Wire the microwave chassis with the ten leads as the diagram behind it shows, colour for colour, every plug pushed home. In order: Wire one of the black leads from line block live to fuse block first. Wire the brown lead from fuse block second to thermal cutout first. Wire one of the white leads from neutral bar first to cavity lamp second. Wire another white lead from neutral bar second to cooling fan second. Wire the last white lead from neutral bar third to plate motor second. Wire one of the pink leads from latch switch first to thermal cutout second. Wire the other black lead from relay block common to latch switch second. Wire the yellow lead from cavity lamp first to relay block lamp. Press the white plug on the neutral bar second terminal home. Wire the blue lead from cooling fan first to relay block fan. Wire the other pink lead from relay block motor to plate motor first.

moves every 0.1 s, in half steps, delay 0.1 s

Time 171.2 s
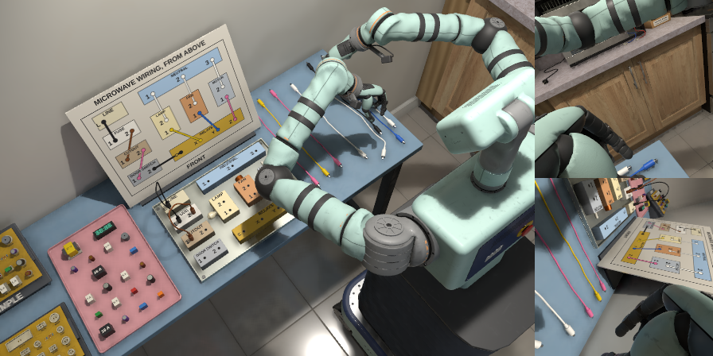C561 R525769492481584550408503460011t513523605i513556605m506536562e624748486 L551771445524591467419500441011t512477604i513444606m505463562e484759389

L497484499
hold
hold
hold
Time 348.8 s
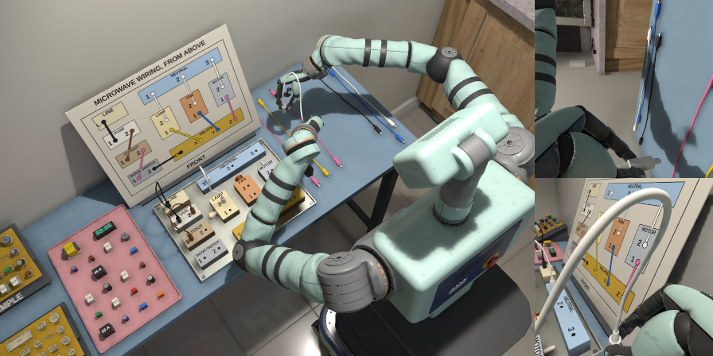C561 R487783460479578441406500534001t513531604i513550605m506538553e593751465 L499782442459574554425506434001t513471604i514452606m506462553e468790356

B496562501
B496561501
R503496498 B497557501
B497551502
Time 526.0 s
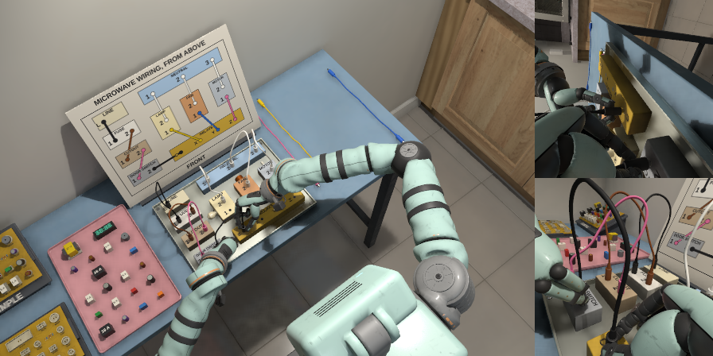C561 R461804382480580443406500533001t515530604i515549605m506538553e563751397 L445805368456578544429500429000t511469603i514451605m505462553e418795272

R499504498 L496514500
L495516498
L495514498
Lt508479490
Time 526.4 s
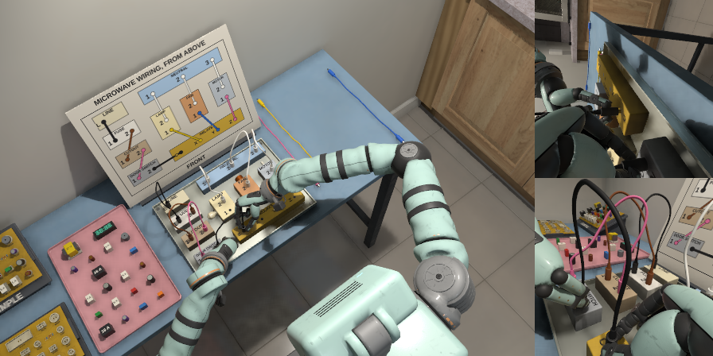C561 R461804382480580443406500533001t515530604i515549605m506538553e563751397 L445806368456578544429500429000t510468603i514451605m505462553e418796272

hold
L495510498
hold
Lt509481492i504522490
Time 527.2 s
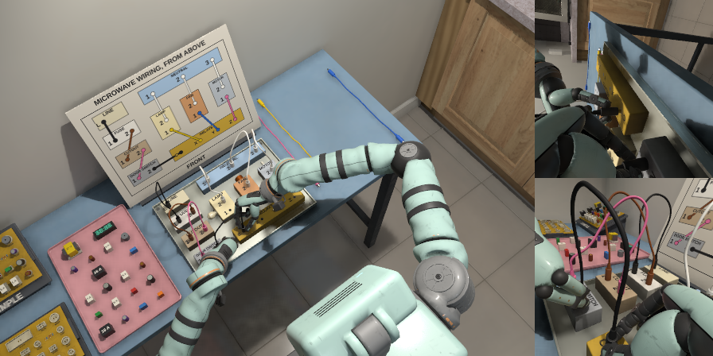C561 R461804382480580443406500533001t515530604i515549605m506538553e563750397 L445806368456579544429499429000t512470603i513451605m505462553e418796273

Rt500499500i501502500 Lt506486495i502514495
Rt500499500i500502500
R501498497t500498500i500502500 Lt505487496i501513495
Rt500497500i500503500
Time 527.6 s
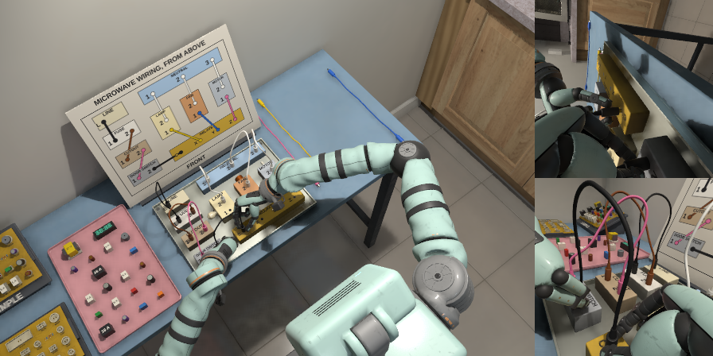C561 R461804382480580443406501533004t515528605i515551605m506538553e562750397 L445806368456579543429499429001t513470604i513452605m505462553e418796273

Ri500502500
Rt499498500i499501500m500499504
Rt498499500i498501500m500499506 Li501512495
Rm500499506
Rm499500505
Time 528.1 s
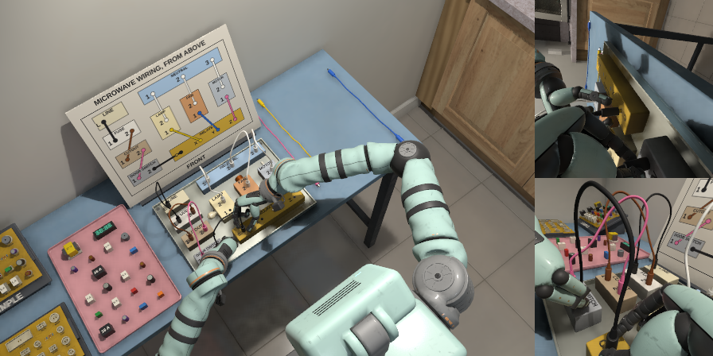C561 R461804382480580443406500533008t514525605i514554605m506537556e563750397 L445805368456579543429499429001t513471604i514452605m505462553e418796273

Ri499500500m499500504
Rm500500502 L500500500
Rm500500501
Rm500500501
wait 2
R500498500
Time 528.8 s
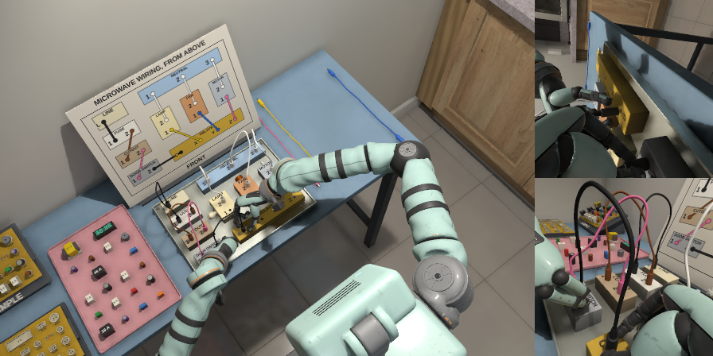C561 R461804382480580443406500533008t513525605i513554605m505536562e563750397 L445806368456579543429499429001t514471604i513452605m505462553e418796273

hold
hold
hold
R500494496
R499492494e494488501
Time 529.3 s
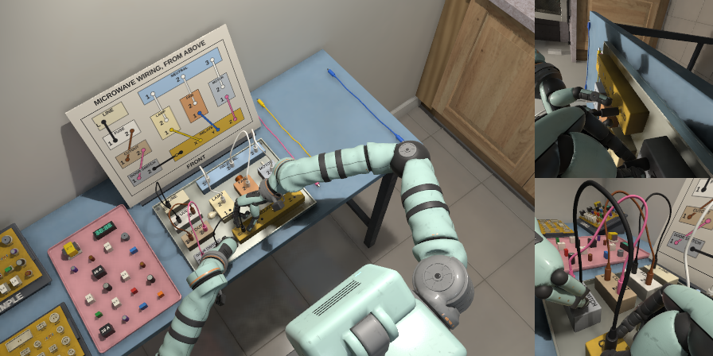C561 R461804382480580443406501533008t513525605i513554605m505536562e562750397 L445806368456579543429499429001t514471604i513452605m505462553e418796273

R500494496e496490500
Re497500499
hold
hold
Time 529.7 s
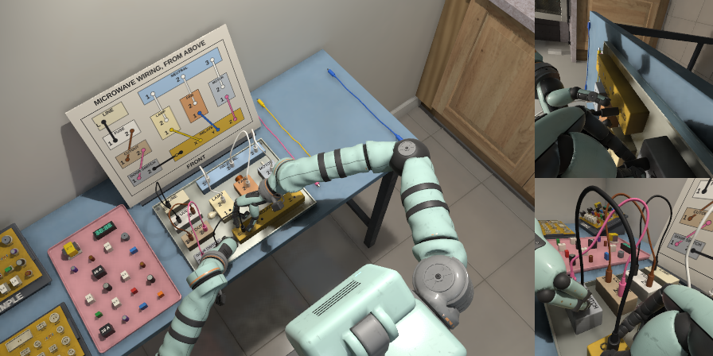C561 R461804381480580443406500533008t513525605i513554605m505536562e562748397 L445806368456579543429499429001t514471604i513452605m505462553e418796273

R501496497 Lt503487495i502511496
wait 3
Rt499505500i500494500
hold
Rt500505500i501494500
hold
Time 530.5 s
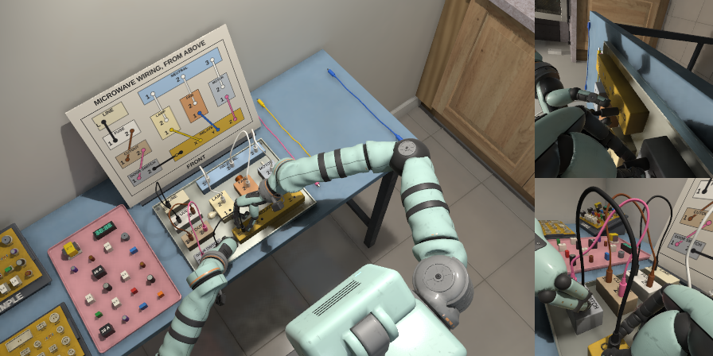C561 R461803381480580443406501533003t513528605i513551606m505536562e562748397 L445806368456579543429499429001t514471604i514452605m505462553e418796273

Rt501504498i501495498
Rt501508497i502491497m500500498
Rt501512496i502488495m500500497
hold
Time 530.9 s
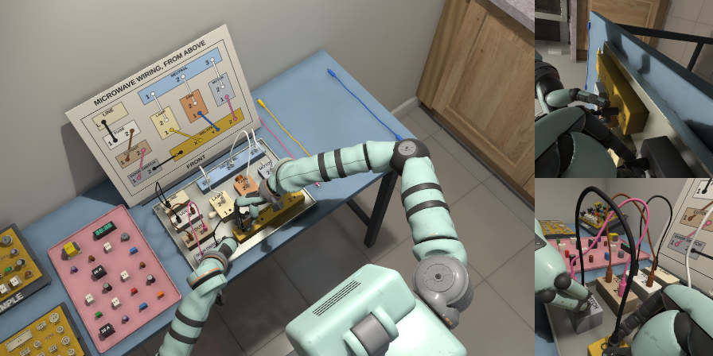C561 R461803381480580443406501533002t513528604i514549606m505536562e562748397 L445806368456579543429499429001t514471604i514452605m505462553e418796273

Ri501489496m500500497
Rm500500497
hold
hold
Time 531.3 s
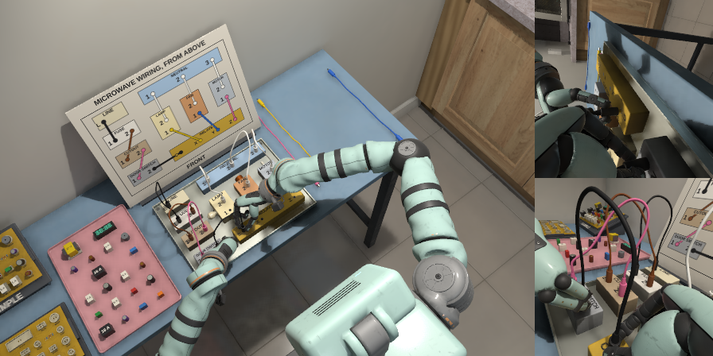C561 R461803381480580443406501533001t513529604i513549605m505537558e562748397 L445806368456579543429499429001t514471604i514452605m505462553e418796273

R502498499t502516494i503484494m500500497
R501500497t503520492i504480491
R501502497t503521492
R501504497m500500498
Ri504480491m500501498
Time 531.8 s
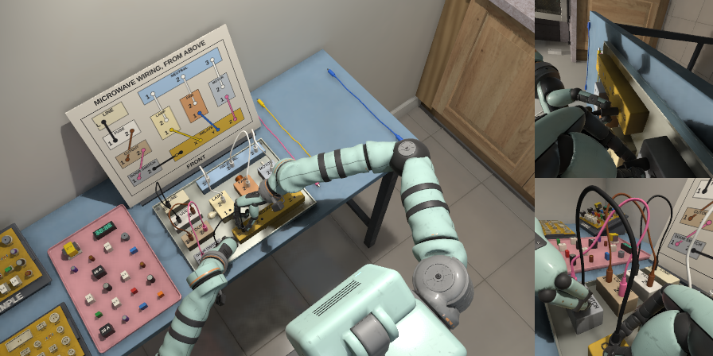C561 R461804381480580443406500533000t513530604i513548605m505537555e562749397 L445806368456579543429499429001t514471604i514452605m505462553e418796273

R503506498
hold
hold
hold
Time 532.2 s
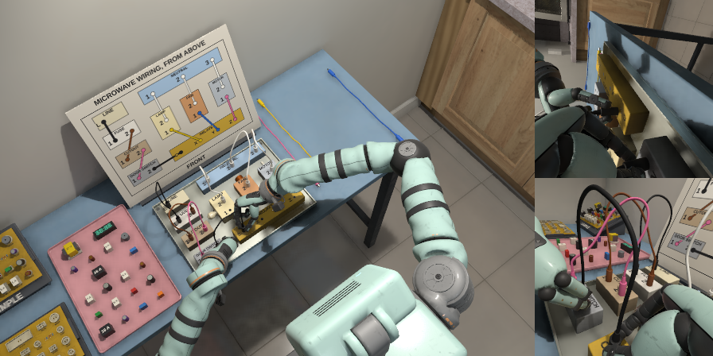C561 R461804381480580443406500533000t514530604i513548605m505538553e562749397 L445806368456579543429499429001t514471604i514452605m505462553e418796273

R501508497
R501510497 Lt502487496i502512496
R501512497
R502512495
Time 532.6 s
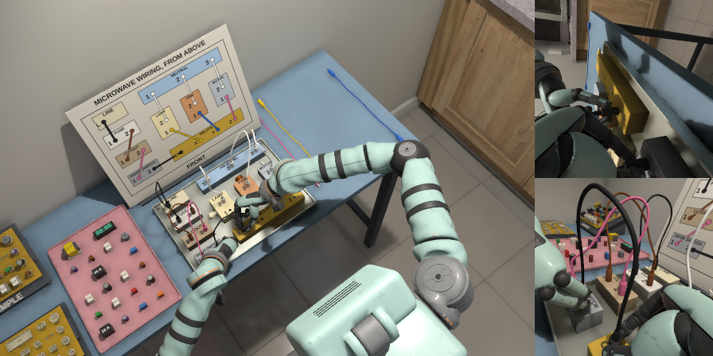C561 R461804381480580443406500533000t514530604i513548605m505538553e562749397 L445806368456579543429499429001t514471604i514452605m505462553e418796273

R502514495t500521491
R502514496
R501512497
hold
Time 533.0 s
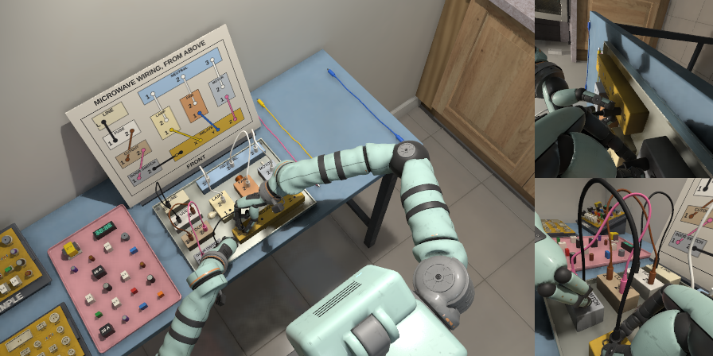C561 R461805381480580443406500533000t515530604i513548605m505538553e562750397 L445806368456579543429499429001t513471604i514452605m505462553e418796273

hold
hold
R502502499
R502500499t499515494i503484493 L501498502t502490497i501509497
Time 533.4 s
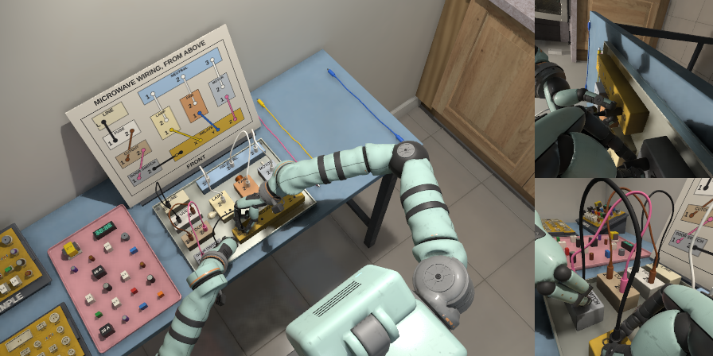C561 R460806381480580443406500533000t515530604i513548605m505538553e562750397 L445806368456579543429499429001t513471604i514452605m505462553e418796273

R501500497t499505498i501494498 Lt501497499i500503499
Rt500499500i500501500 Lt500501500i500499500
Lt500501500i500498500
Rt501499500i500502500 Lt500501500i500498500
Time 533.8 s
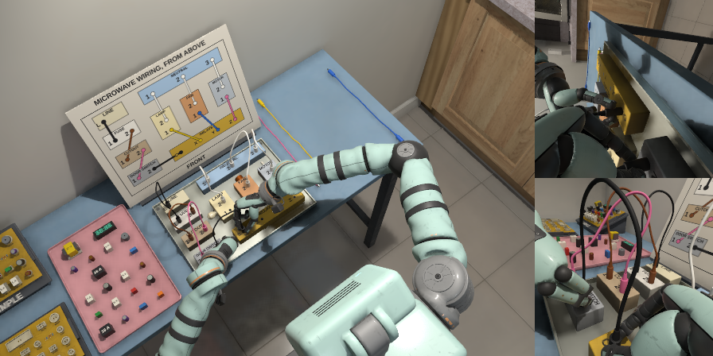C561 R460806381480580443406500533002t515529604i513549605m505538553e562750397 L445806368456579543429499429003t513472604i514451605m505462553e418796273

Rt500498500i500502500 Lt500502500i500497500
Rt499495500i499506500m500500501 Lt500505500i500494500m500500501
Rt498494500m500500503 Lt500505500i499495500m500499503
Rt498496500m500500504 Lt500503500m500501505
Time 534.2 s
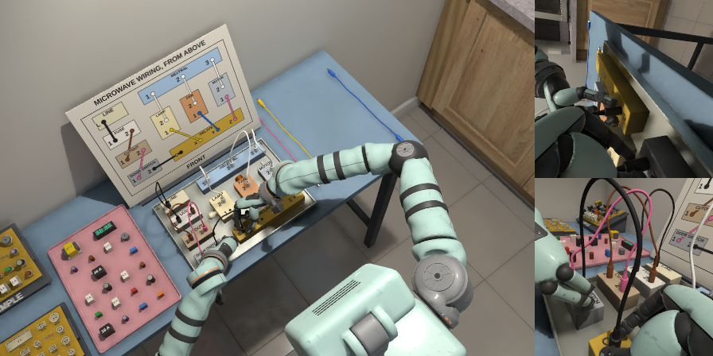C561 R460806381480580443406501533006t515526604i513552606m505538553e562750397 L445806369456579543429499429007t513475604i514448605m505462553e418796273

Rm500499507 Lm500500505
R503492501t499500500m500499505 L502494496m500501506
R505476509m500501503 L510476490
R507456517m500500502 L516456484m500501503
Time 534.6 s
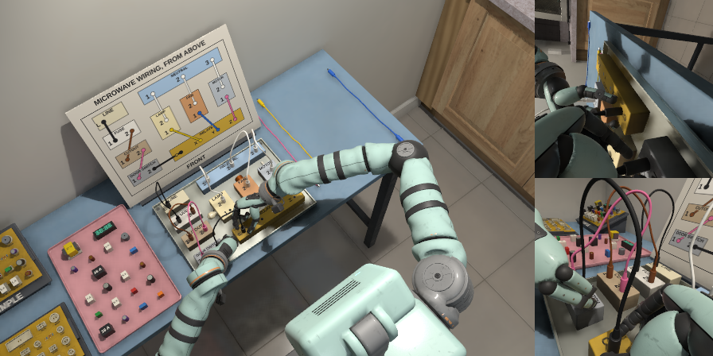C561 R461806381480580443406501533012t513522604i512556606m505536560e562750397 L445805368456579543429499429012t513478604i513444605m505463559e418795273

R509436520 L519438480
R509424520 L519426480m500500501
R508422518503498501500m500500501 L516424484498500497500e484462532
R506426515506498499500 L515426487495500496500e484458537
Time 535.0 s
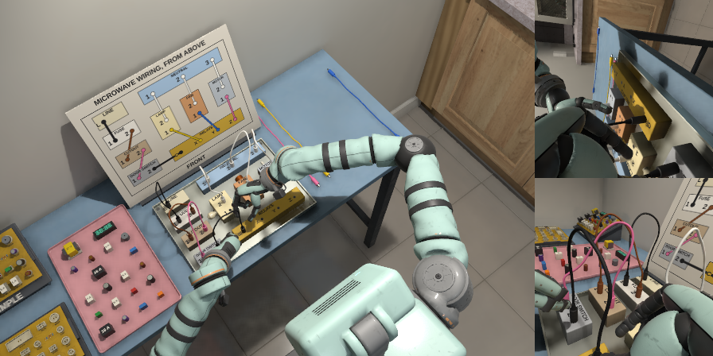C561 R462793386480580443406500533011t513522605i512556606m505536561e565744397 L449793365456578544429499429011t513478604i513444605m505464562e415790277

R502432512509496500500 L518432487493502495500
R501438511513492499500 L519438489492502493500
R500450509518490499500 L520452491488502491500
R498462508521490500500 L523464492485502486500
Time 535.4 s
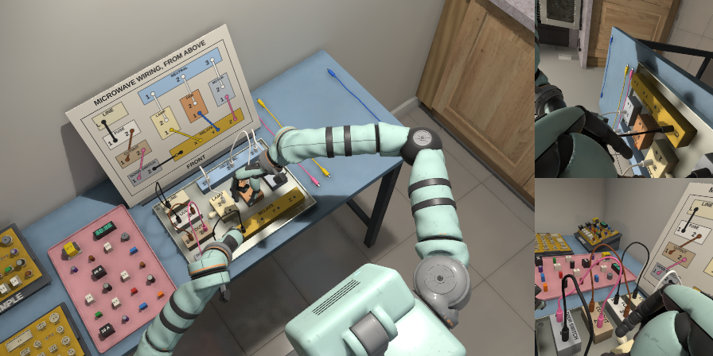C561 R463778389483584448405498530011t513522605i512556606m505537562e566736397 L452778362460582540429499430011t513478604i513444605m505463562e411779284

R497474506526486501500e486476496 L524474493481504483500
R496482505531484501500e486478496 L522484494481504483500
R496486505531484498500 L524488493481504483500
R496488505531484498500 L525490495478504482500
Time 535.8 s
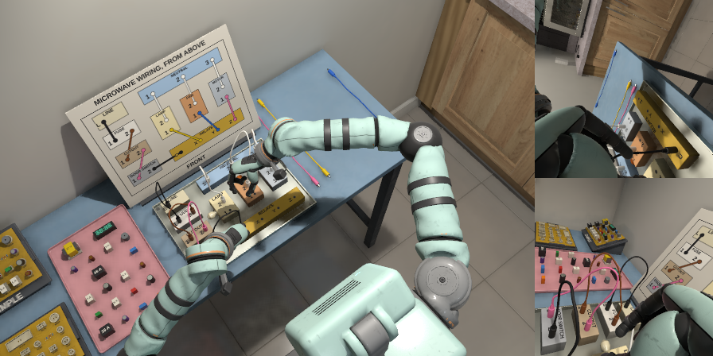C561 R462773392487592464402493519011t513522605i512556606m505537562e564731396 L458773361470591529427498432011t513478604i513444605m505463562e410770289

R496486505532484500500 L523488496478504482500
R496488505532484500500 L525488495480504481500e508488518
R498488504531486501500 L525490495480504481500e510492517
R497488502530486499500 L524490493480504481500e507490517
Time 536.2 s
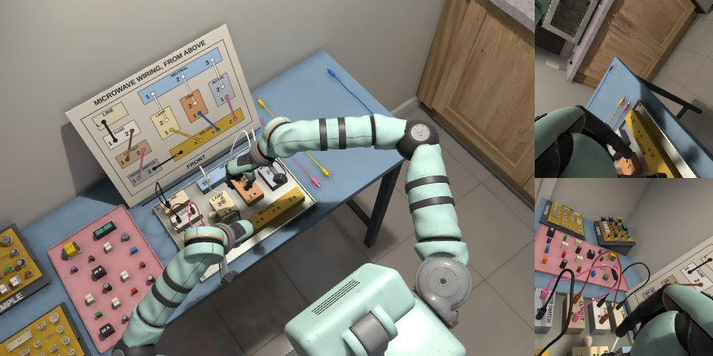C561 R461771394491599486401491505011t513522605i512556606m505537562e562727396 L464772360484598515424497435011t513478604i513444605m505463562e411766294

R495488503531484498500 L524490493478504482500e507490517
R496488505532484500500 L525490495478504482500
R498490504531484501500 L525490495480504481500
R498490504530484499500 L525490495480502481500
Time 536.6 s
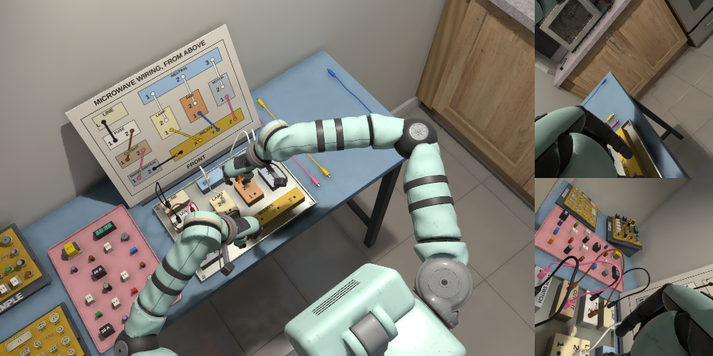C561 R460769396491599509401492491011t513522605i512556606m505537562e560725395 L469770358498600498422497437011t513478604i513444605m505463562e412763297

R498488504531484498500 L523492496480502481500
R498490504532484500500 L524492493480504481500
R498490504531484501500 L524492493481504483500
R498490504531484501500 L523492496479504484500
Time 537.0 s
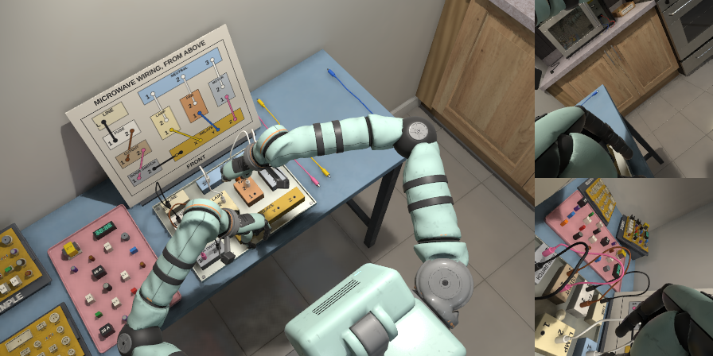C561 R459767399489594531403496477011t513522605i512556606m505537562e560723394 L475769357512598483420499440011t513478604i513444605m505463562e414761300

R498490505531484498500 L525492495478504482500
R498490505530486499500 L525492495481504483500
R498494501519492501500 L514494497490502490500
R499496498
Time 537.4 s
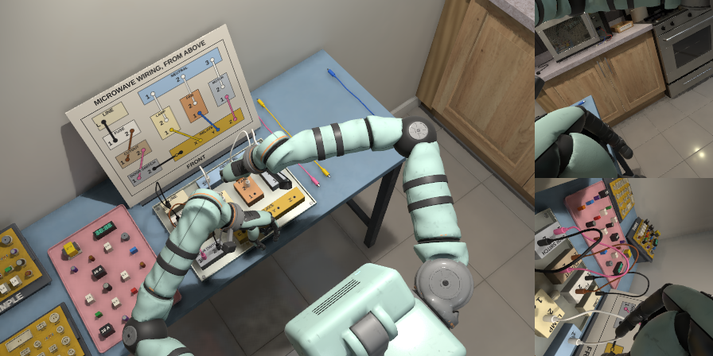C561 R459765401484585550406503465011t513522605i512556606m505537562e559722394 L481767356523592467418500442011t513478604i513444605m505463562e417761303

R501496497500500500500
hold
hold
R501498497
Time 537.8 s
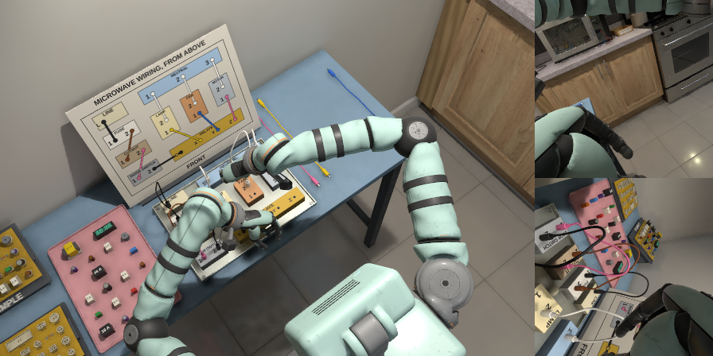C561 R458765401483584552407504464011t513522605i512556606m505537562e559722394 L481767356524591466418500443011t513478604i513444605m505463562e417761304

B501498500
B505490500
B510480501
B515470501
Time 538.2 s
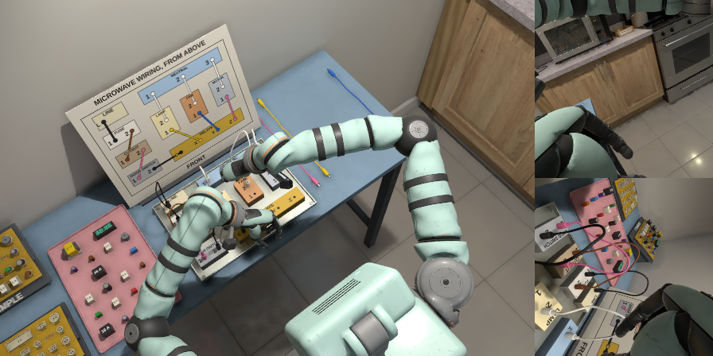C561 R459765402484583553407504465011t513522605i512556606m505537562e560722396 L482767357525591466418501443011t513478604i513444605m505463562e418761305

B520461501
B524453501
B526448501
B527445501
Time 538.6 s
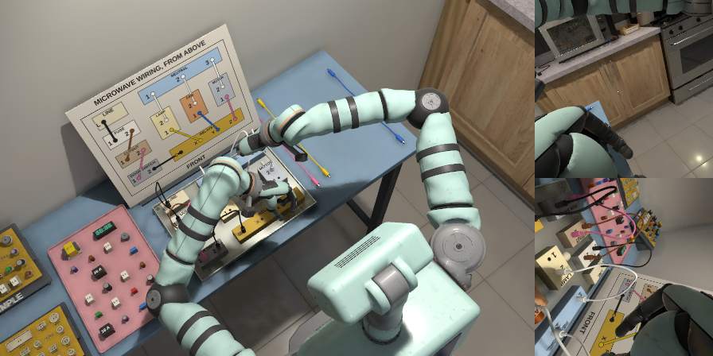C561 R469765422483584552407504464011t513522605i512556606m505537562e569723413 L492767377524591466418500442011t513478604i513444605m505463562e427761322

B528443501
B529444501
B527446501
B525450501
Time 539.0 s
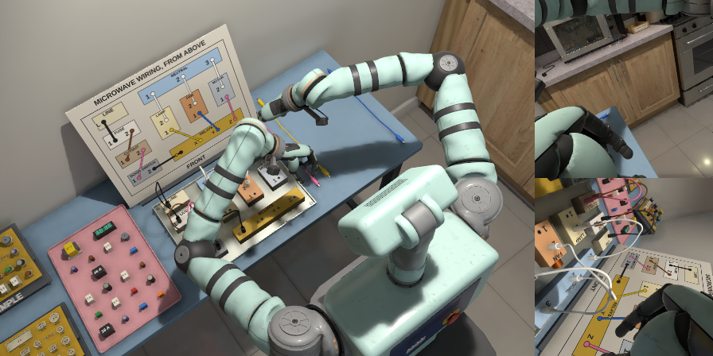C561 R482765446483584552407504464011t513522605i512556606m505537562e581722437 L505767401524591466419500442011t513478604i513444605m505463562e439761346

B522457501
B517465501
B512475500
B508485500
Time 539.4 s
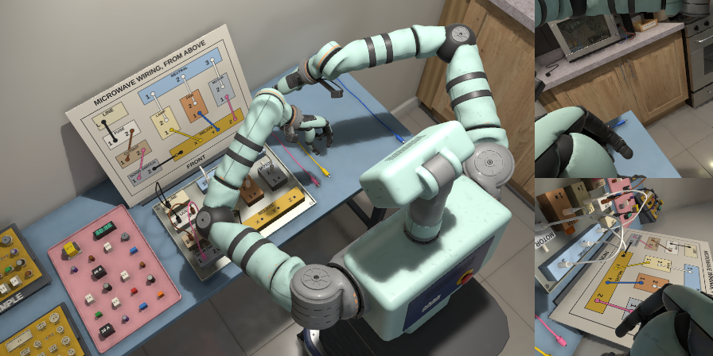C561 R491766465483584552407503464011t513522605i512556606m505537562e591722456 L514767419524591466419500442011t513478604i513444605m505463562e449761364

hold
L496496493
hold
hold
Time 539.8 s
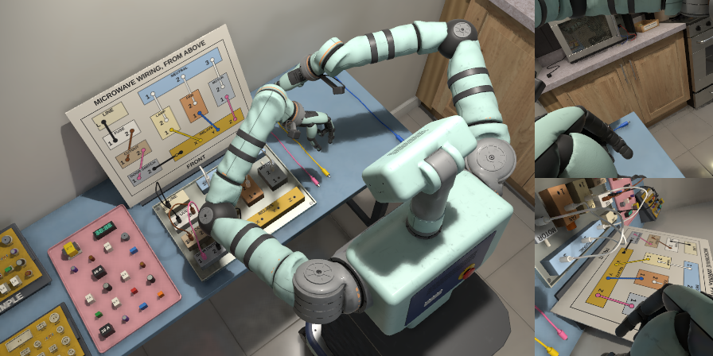C561 R492765466483584552407504464011t513522605i512556606m505537562e593722460 L515767421525591466419500442011t513478604i513444605m505463562e451761368

hold
hold
hold
hold
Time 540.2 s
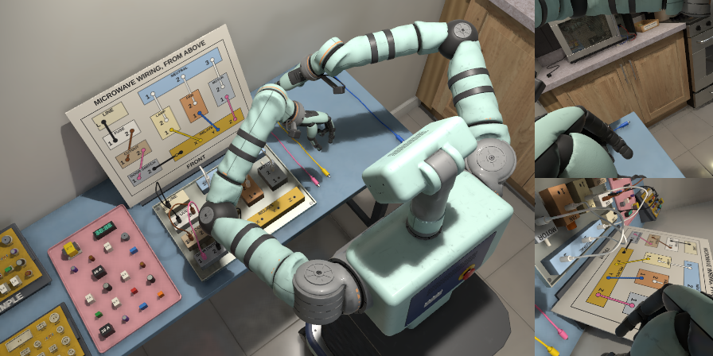C561 R492765466483584552407504464011t513522605i512556606m505537562e593722460 L515767421524591466419500442011t513478604i513444605m505463562e451761368

R486532512506494503500 L499530503
R472570532511488507500t499499500i500501500 L501562511
R467584539512486509500 L503572517500498500500
R469582538513486511500 L501572518
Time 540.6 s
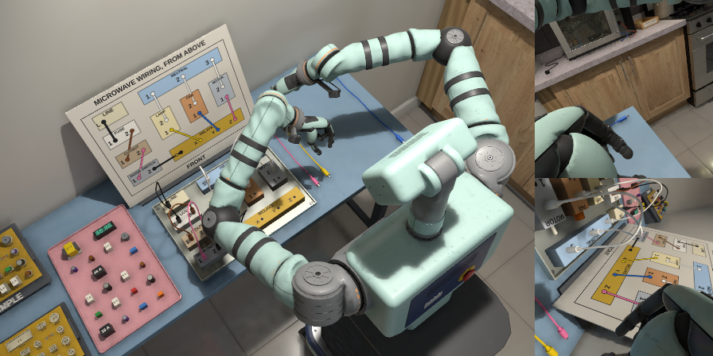C561 R488775471477580555409503458012t513522604i512557606m505537562e591728461 L515776423525591466419500442011t513478604i513444605m505463562e453766368

R471582537516484512500 L501572513
R470580536516484512500 L502570512e525550495
R470578533513486511500 L502568512500498500500
R472574532512488509500 L503566510
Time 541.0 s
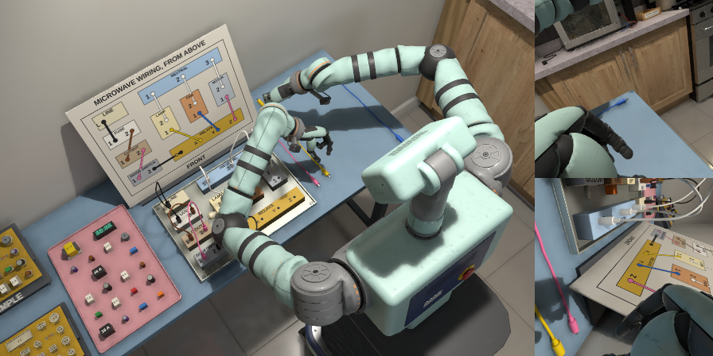C561 R480793480465572559414500448013t512522605i512557606m505537562e587743462 L516793427525591466419500441011t513478604i513444605m505463562e457776366

R474568531511490507500 L502560508
R477560524508490507500 L501554506
R481552520508492507500e466538485 L504548502
R485542518507496505500 L504542500
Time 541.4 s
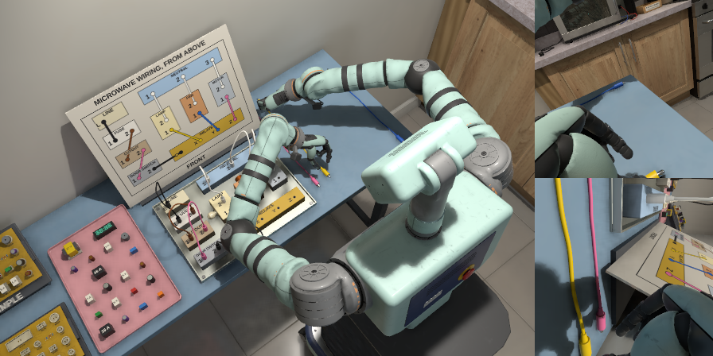C561 R474808487456567561419500442013t512522605i512557606m505537562e580754459 L516807429526590466420500441011t513478604i513444605m505463562e461784365

R489532513 L504534495
R492522507 L505526493
R498512501 L504514495
R501502497
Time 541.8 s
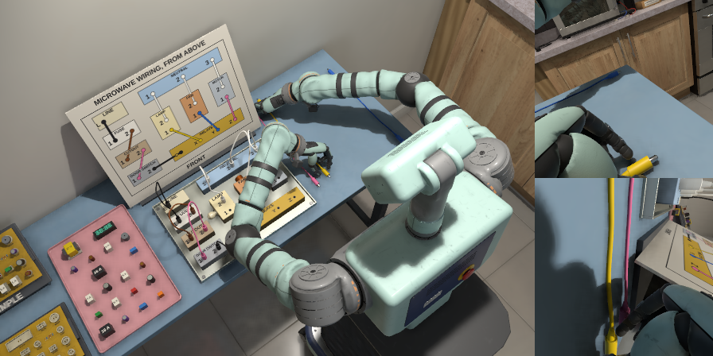C561 R472816490455565561419500441013t512522605i512557606m505537562e575762456 L517814428526590466420500441011t513478604i513444605m505463562e464788363

hold
hold
hold
hold
R502494495
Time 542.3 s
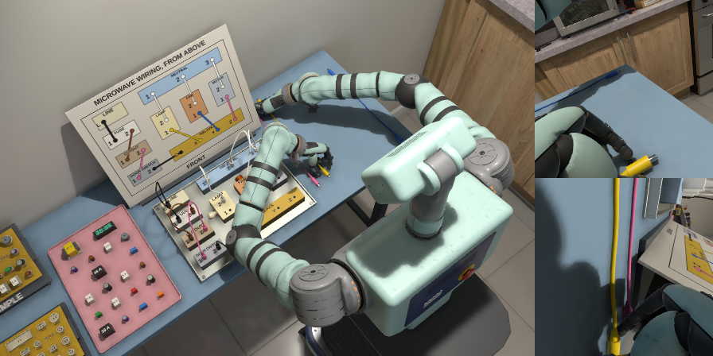C561 R472816490455564562419500441013t512522604i512557606m505537562e575763456 L517814428525591466420500441011t513478604i513444605m505463562e464789363

hold
hold
hold
R504496495
Rt500503500i500496500
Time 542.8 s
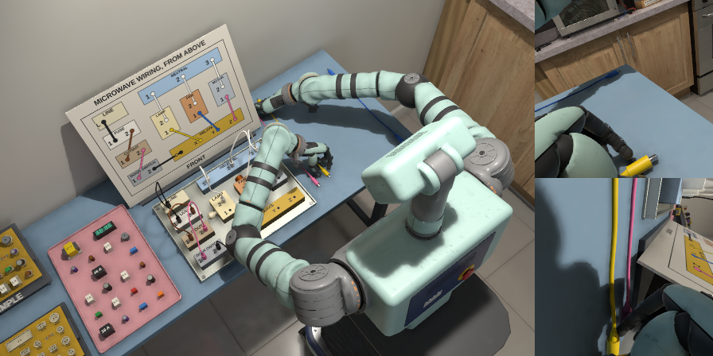C561 R472816490455564562419500441013t512522604i512557606m505537562e575763456 L517814428525591466420500441011t513478604i513444605m505463562e464789363

Rt500505500i500494500
Rt500505500i500494500
Rt501505500i501493500
Rt500505500i501493500
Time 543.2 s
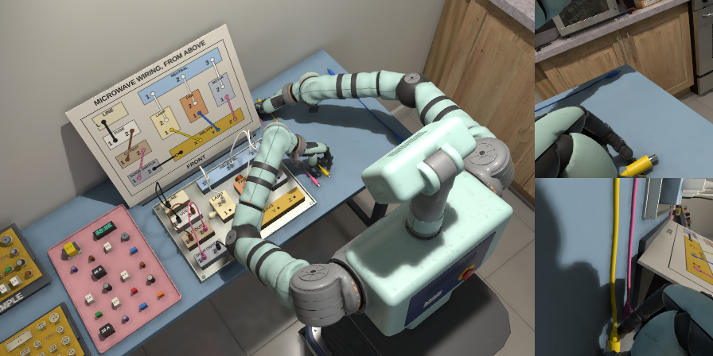C561 R472816490455564562419500441007t512525605i513552606m505537562e576763456 L517814428525591466420500441011t513478604i513444605m505463562e464789363

Rt500504500i501493500
Rt500502499i501495498
Rt501507497i502491496m500500499
Rt501509497m500500497
